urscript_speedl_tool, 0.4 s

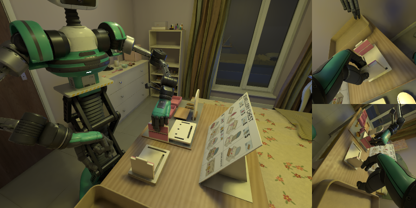R -183 390 351, 38 91 -16, 52 -7 85, 40, tips 15 19 124, 24 74 125, 6 74 125, -10 40 66, -22 39 60. L 5 429 581, 1 100 0, 39 -1 92, 6, tips 14 -35 124, 22 -56 126, 5 -56 125, -10 -43 56, -22 -41 51. Base. Camera 575, 0 46 89, 100 1 0

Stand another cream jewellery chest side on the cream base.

speedl(in_tool([0.000, 0.000, 0.000, 0.00, 0.00, 0.00]), a=5) # right
rq_move(149) # right
set_thumb([0.000, 0.000, 0.000]) # right
set_index([0.000, 0.000, 0.000]) # right
set_middle([0.000, 0.000, 0.000]) # right
set_ring([0.000, 0.000, 0.000]) # right
set_little([0.000, 0.000, 0.000]) # right
speedl(in_tool([0.000, -0.036, 0.018, 0.00, 0.00, 0.00]), a=5) # left
rq_move(255) # left
set_thumb([-0.004, 0.001, 0.000]) # left
set_index([0.000, 0.000, 0.000]) # left
set_middle([0.000, 0.000, 0.000]) # left
set_ring([0.000, 0.000, 0.000]) # left
set_little([0.000, 0.000, 0.000]) # left
set_base([0.000, 0.000, 0.000])
